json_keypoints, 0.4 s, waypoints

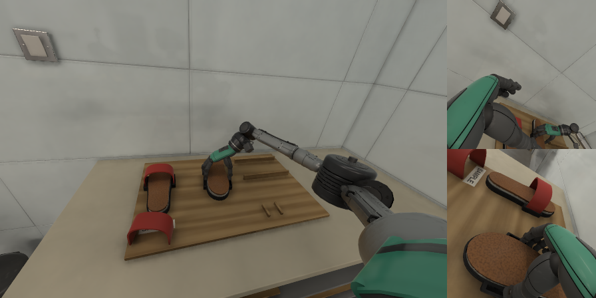R 601 -332 845, -10 6 -99, 48 88 0, 79, tips 15 -1 124, 21 94 126, 4 93 125, -13 92 121, -28 91 108. L 566 156 1194, -3 -97 -23, -100 2 3, 96, tips 15 12 123, 21 -106 124, 4 -106 125, -13 -107 122, -28 -104 102. Head -31 21. Camera 159 -48 1275, 72 -49 -49, -51 -85 9
{"right": {"points": [613.8, -339.1, 964.5, 577.9, -375.9, 845.4, 624.9, -288.9, 845.4], "thumb": [14.8, -0.7, 124.3], "index": [20.9, 93.5, 125.9], "middle": [4.0, 93.1, 125.4], "ring": [-12.9, 92.1, 121.5], "little": [-27.5, 90.9, 108.4]}, "left": {"points": [568.7, 272.4, 1221.4, 507.8, 156.7, 1195.6, 623.7, 154.7, 1191.6], "thumb": [15.1, 12.0, 123.1], "index": [21.1, -105.6, 124.2], "middle": [4.0, -106.2, 125.3], "ring": [-12.6, -106.9, 121.5], "little": [-28.1, -104.4, 102.2]}, "head": [-0.547, 0.368]}

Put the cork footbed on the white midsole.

{"right": {"points": [608.2, -349.6, 979.4, 570.4, -393.5, 860.1, 622.9, -293.1, 860.2], "thumb": [14.7, -8.0, 124.3], "index": [20.9, 101.1, 125.9], "middle": [3.9, 100.9, 125.5], "ring": [-12.9, 101.5, 121.5], "little": [-27.6, 101.4, 104.0]}, "left": {"points": [568.8, 272.3, 1221.5, 507.8, 156.6, 1195.7, 623.7, 154.6, 1191.7]}}
